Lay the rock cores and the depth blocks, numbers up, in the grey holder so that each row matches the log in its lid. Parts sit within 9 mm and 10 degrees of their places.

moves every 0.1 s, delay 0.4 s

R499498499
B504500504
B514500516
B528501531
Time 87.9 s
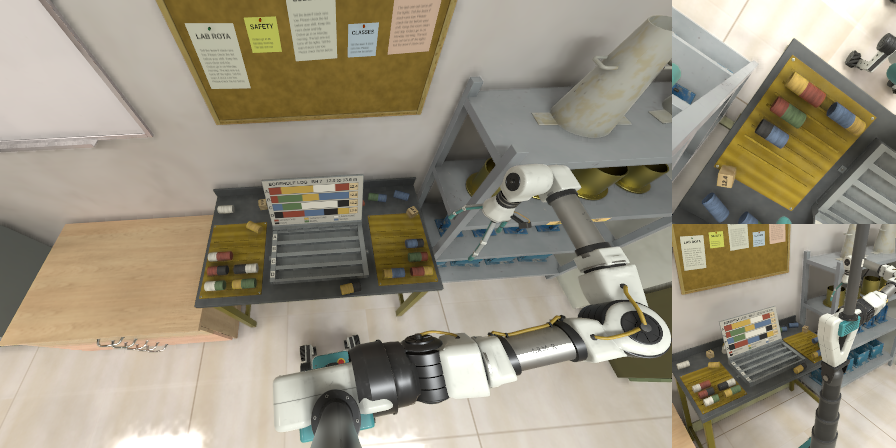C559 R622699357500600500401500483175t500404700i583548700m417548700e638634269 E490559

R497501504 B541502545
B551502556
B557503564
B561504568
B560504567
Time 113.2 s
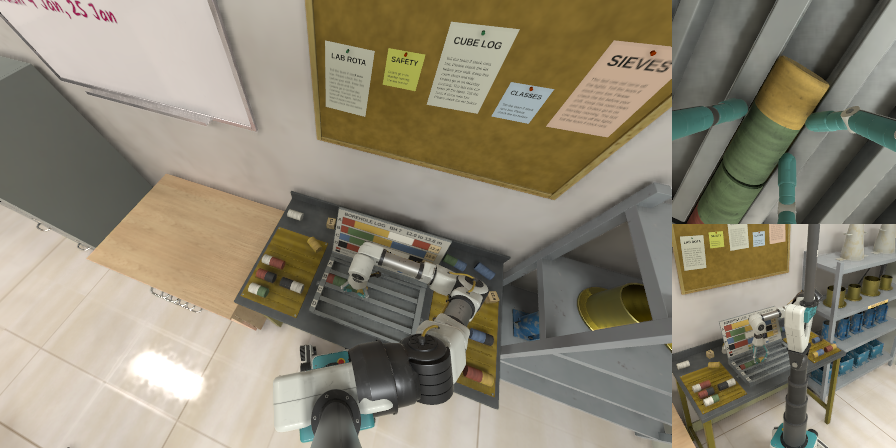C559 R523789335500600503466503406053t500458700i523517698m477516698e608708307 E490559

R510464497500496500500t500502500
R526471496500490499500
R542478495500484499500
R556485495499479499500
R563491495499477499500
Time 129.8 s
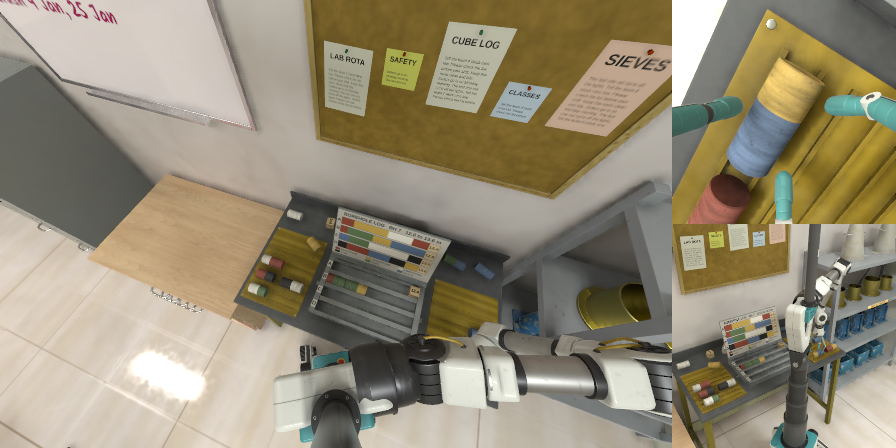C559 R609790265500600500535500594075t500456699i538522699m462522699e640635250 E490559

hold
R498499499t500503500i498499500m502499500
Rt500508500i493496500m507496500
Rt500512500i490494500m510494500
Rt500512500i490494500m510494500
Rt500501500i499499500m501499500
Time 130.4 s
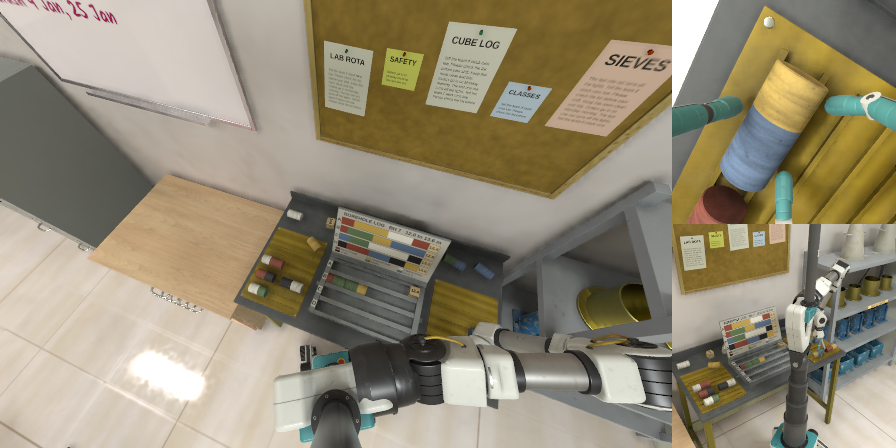C559 R609793265500600500535500594075t500456699i538522699m462522699e640637251 E490559

Rt500506498i493494498m507495498
Rt500514496i484489495m516489495
Rt500518495i481487494m519487494
Rt500518496i486488496m514488496
R498493499t500523495i488485496m511485496
R498484500t500521496i490484497m509485497
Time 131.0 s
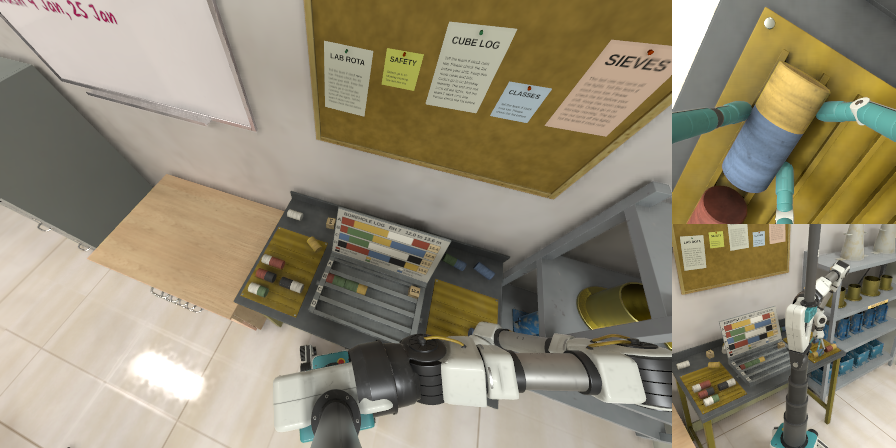C559 R609793265500600500535500594057t500464699i529518699m471518699e640637251 E490559

R498471500t500520496i490484496m509484496e493472490
R498460500i491483496m509483496e488462488
R496456503
R491458507i492483495m508484496
R481467519t500522495i493483496m507484496
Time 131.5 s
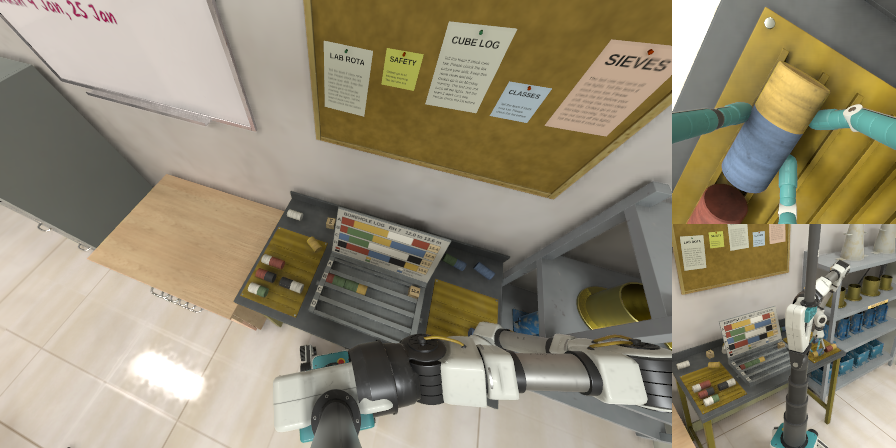C559 R609791265500600500535500594046t500465699i521516698m479516698e640635250 E490559

R471475530499500500500
R462484540i494483496m506484496
R457490545e512529515
R454494548i495483496m505484497e514541522
R454495548e513545528
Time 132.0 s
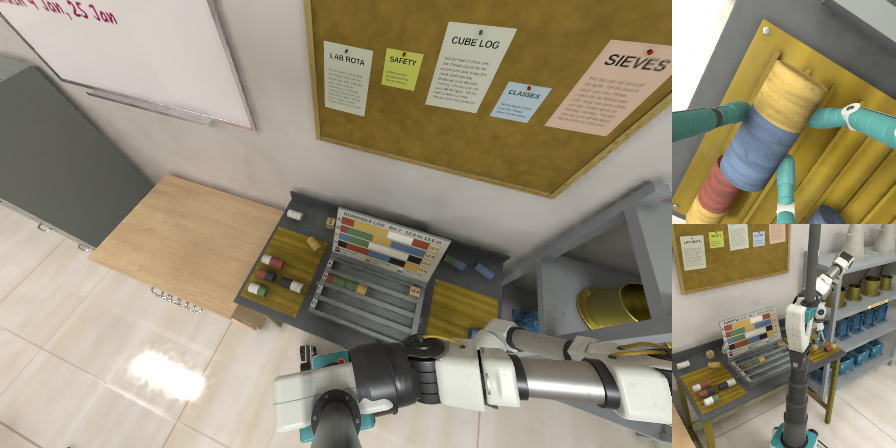C559 R607775268500600500535500594046t500464699i522515698m478514698e635620246 E490559

R454496549499500501500i496483497m504484497e511548535
R454496549e507551539
R454497549
R455498549
R455499548
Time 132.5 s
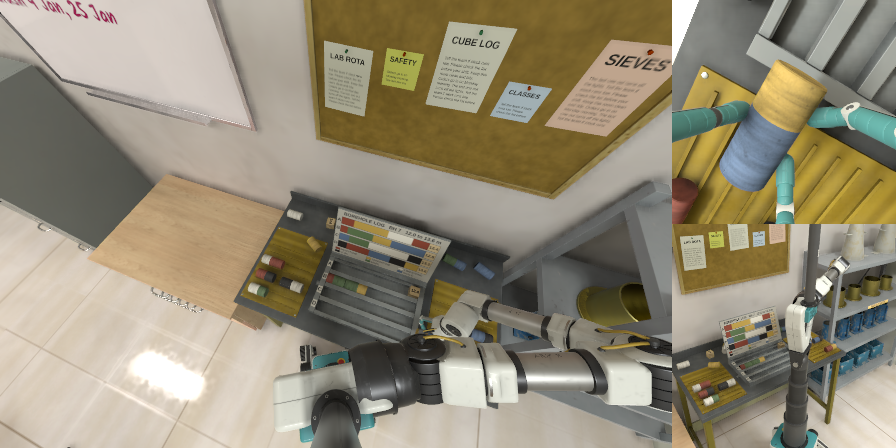C559 R590771286500600499535501594046t500463699i522514698m478514698e639633254 E490559

R454500548
R454502548500500500500
R455504547
R458504544
R463504538
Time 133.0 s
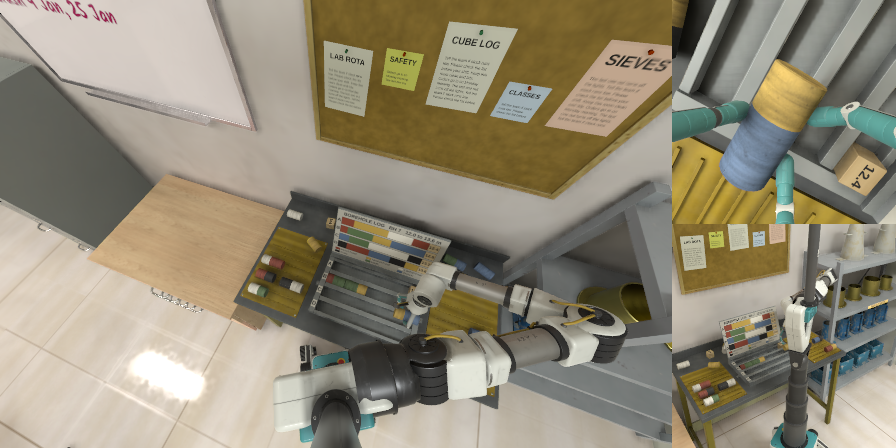C559 R569770309499600498534502594046t500463699i522514698m478514698e639661277 E490559

R471502529
R480502520
R489500511
hold
R498498500
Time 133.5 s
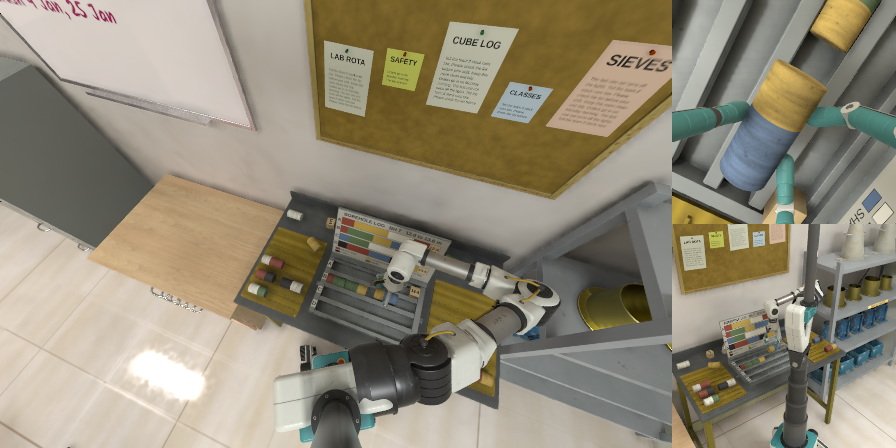C559 R551773328499600497534503594046t500463699i522514698m478514698e629680296 E490559

hold
hold
R499498498499500500500
hold
R500503498
